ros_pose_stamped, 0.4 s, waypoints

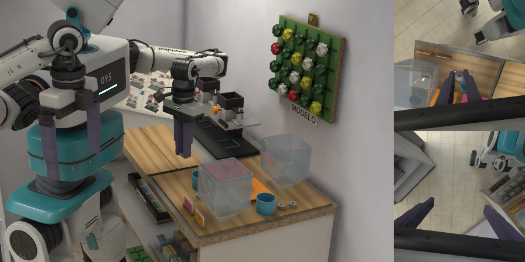R 301 -345 380, 0 0 -100, 0 100 0, 128. L 296 170 175, 1 0 -100, -94 34 -1, 22. Base. Camera 968 -1177 908, -39 83 -40, 90 43 2
right_pose: {position: {x: 0.3010, y: -0.3454, z: 0.3804}, orientation: {x: 0.000, y: -1.000, z: 0.000, w: 0.000}}
right_gripper: {position: 0.1280}
left_pose: {position: {x: 0.2957, y: 0.1705, z: 0.1750}, orientation: {x: -0.576, y: 0.817, z: -0.004, w: 0.004}}
left_gripper: {position: 0.0223}
base: {forward: 0.0000, left: 0.0000, turn_left: 0.000}

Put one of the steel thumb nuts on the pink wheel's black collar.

right_pose: {position: {x: 0.3009, y: -0.3455, z: 0.3804}, orientation: {x: 0.000, y: -1.000, z: 0.000, w: 0.000}}
left_pose: {position: {x: 0.2904, y: 0.1939, z: 0.2664}, orientation: {x: -0.634, y: 0.774, z: -0.003, w: 0.002}}
left_gripper: {position: 0.0001}
